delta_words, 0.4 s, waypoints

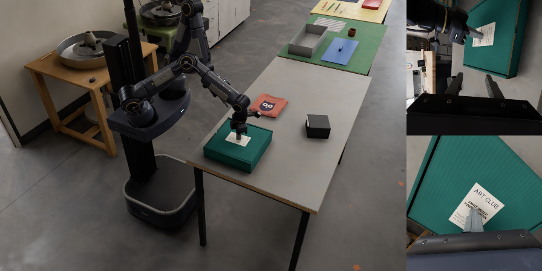R 137 1140 1323, -2 100 9, 21 9 -97, 0. L 107 1039 1493, 57 60 -56, -53 79 31, 50. Base. Camera 1221, -2 65 76, 100 4 0

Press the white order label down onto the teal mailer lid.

R left 5 up 10 away 3 tipaway 0 open 1 L right 0 B500500500
